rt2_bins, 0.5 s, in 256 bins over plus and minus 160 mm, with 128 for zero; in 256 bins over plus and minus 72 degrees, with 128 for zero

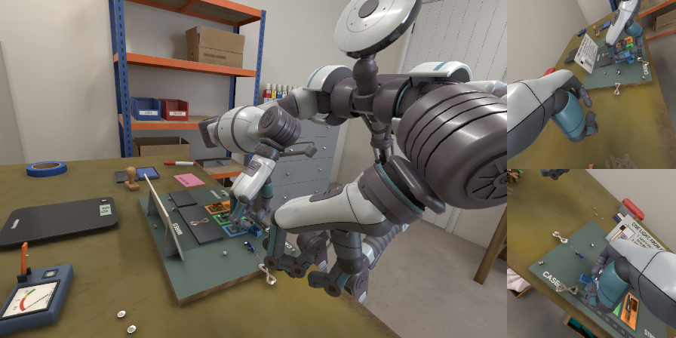R 609 83 37, -14 -3 -99, 97 17 -14, 9, tips 24 38 133, 26 79 135, 9 54 93. L 694 339 106, 0 0 -100, -50 87 0, 3, tips 24 -42 133, 27 -76 136, 9 -54 93. Base. Camera 918 526 357, -53 -79 -31, -84 53 9

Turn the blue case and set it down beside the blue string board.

0 128 130 120 128 128 128 240 128 130 128 128 128 128 128 128 128 128 128 128 128 128 128 249 128 128 128 128 128 128 128 128 128 128 128 128
